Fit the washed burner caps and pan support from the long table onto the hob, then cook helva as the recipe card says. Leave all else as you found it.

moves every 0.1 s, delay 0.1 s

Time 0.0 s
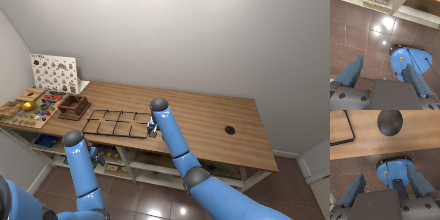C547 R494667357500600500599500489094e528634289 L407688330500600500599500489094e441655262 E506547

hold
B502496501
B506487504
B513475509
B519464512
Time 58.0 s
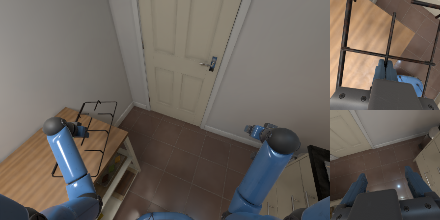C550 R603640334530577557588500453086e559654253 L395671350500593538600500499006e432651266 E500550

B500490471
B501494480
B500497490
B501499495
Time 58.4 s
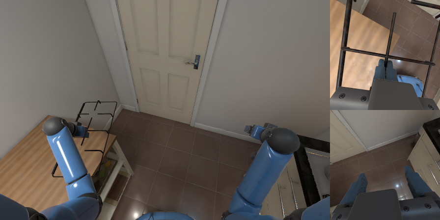C550 R603640334530577557588500453086e559654253 L395671350500593538600500499006e432651266 E500550

B503498490
B506496479
B509493469
L504497501500500501500 B511491460
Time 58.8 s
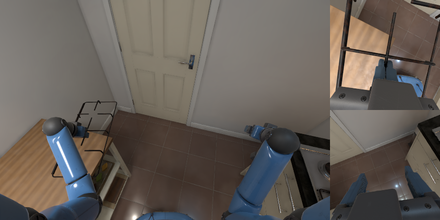C550 R603639334531576557588500453086e561654254 L396672351501592538600500499006e434651267 E500550

B514490451
B515489444
B517487437
B518486432
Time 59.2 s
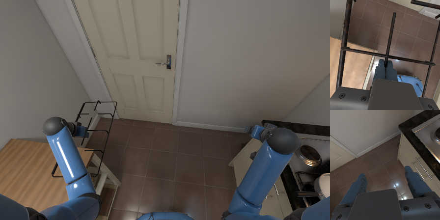C550 R603640334531577557588500453086e559654254 L395671350500593537600500500006e431651263 E500550

B519485427
B520484424
B521484422
B521484421
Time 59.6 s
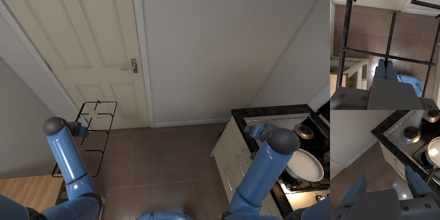C550 R603640334530577557588500453086e560654253 L395671350500593537600500499006e433651266 E500550

B521483421
B520484424
B519485427
B518486431
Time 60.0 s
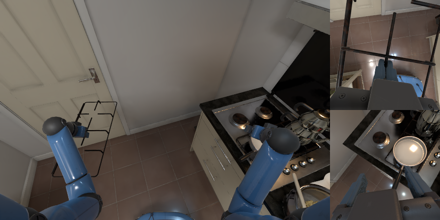C550 R603640334530577557588500453086e560654253 L395671350500593537600500499006e432651266 E500550

B517487436
B515489444
B513490451
B511492459
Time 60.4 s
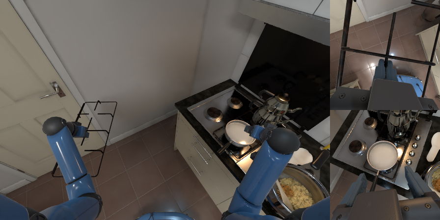C550 R603640334530577557588500453086e559654253 L395671350500593537600500499006e432651266 E500550

B509494468
B506496479
B503498489
B502500494
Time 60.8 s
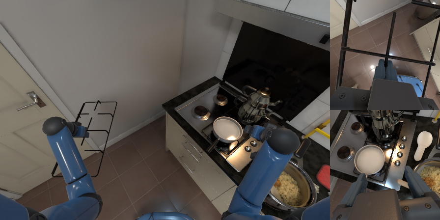C550 R603640334530577557588500453086e559654253 L395671350500593537600500499006e432651266 E500550

B503501491
B506502482
B510503472
B513504462
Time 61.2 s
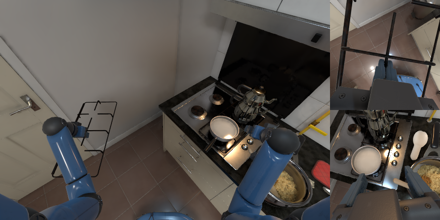C550 R603639334531576557588500453086e560654255 L395671351500593538600500500006e433651267 E500550

B516504453
B519505445
B521506438
B522507432
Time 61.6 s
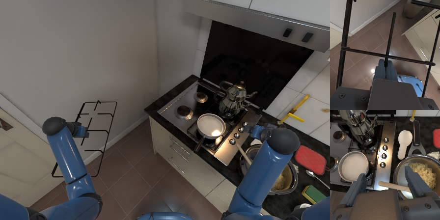C550 R603640334530577557588500453086e560654253 L395671350500593538600500500006e432651266 E500550

B524507427
B525507424
B526506422
B526506422
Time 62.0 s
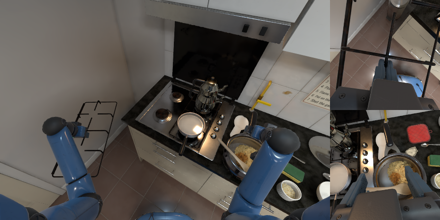C550 R603640334531577557588500453086e560654254 L396671350500593538600500499006e433651266 E500550

B526507422
B526507424
B525507427
B522506432
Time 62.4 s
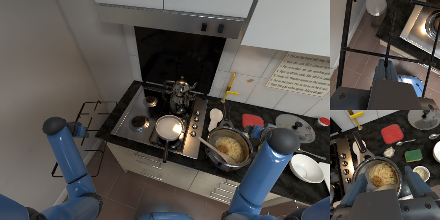C550 R603640334530577557588500453086e560654253 L395671350500593537600500499006e433651266 E500550

B520506438
B518505445
B516505452
B513504461
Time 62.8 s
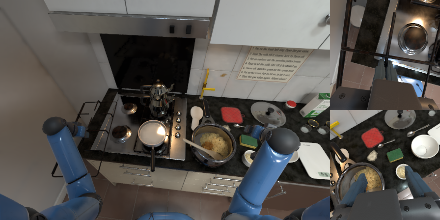C550 R603640334530577557588500453086e560654253 L395671350500593537600500499006e432651266 E500550

B510503471
B506502481
B503501490
hold
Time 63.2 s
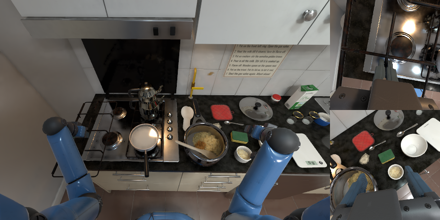C550 R603640334530577557588500453086e560654253 L395671350500593537600500499006e432651266 E500550

hold
hold
hold
hold
